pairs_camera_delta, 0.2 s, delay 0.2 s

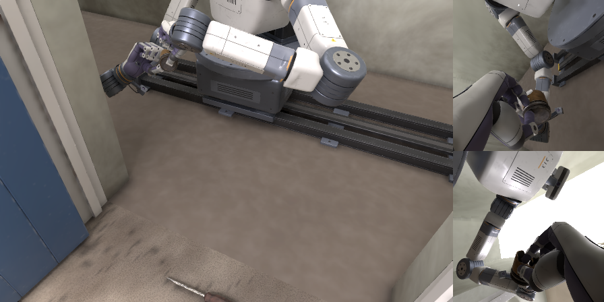R -170 -258 906, 78 27 -57, 34 -94 2, 0, tips 17 32 123, 18 48 120, 6 45 63, -10 43 56, -22 41 51. L -155 -255 866, -52 41 75, -6 86 -51, 2, tips 17 -34 107, 19 -57 105, 6 -44 72, -10 -41 64, -21 -40 58. Base. Camera 746, 1 -74 -67

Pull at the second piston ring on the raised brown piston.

R: position x=+2 y=-2 z=-3 rotation rx=-0.8 ry=-0.2 rz=-0.4 thumb thumb_x=+4 thumb_y=+35 thumb_z=-18 index index_x=+5 index_y=-22 index_z=-15 middle middle_x=+0 middle_y=-1 middle_z=+1 ring ring_x=+0 ring_y=+0 ring_z=+0 little little_x=+0 little_y=+0 little_z=+0 | L: position x=-2 y=+3 z=+3 rotation rx=+0.0 ry=-0.1 rz=+0.0 grip=-2 thumb thumb_x=-3 thumb_y=-10 thumb_z=+8 index index_x=+2 index_y=+8 index_z=+2 middle middle_x=+0 middle_y=+0 middle_z=-1 ring ring_x=+0 ring_y=+0 ring_z=+0 little little_x=+0 little_y=+0 little_z=+0 | base forward=+0 left=+0 turn_left=+0.0
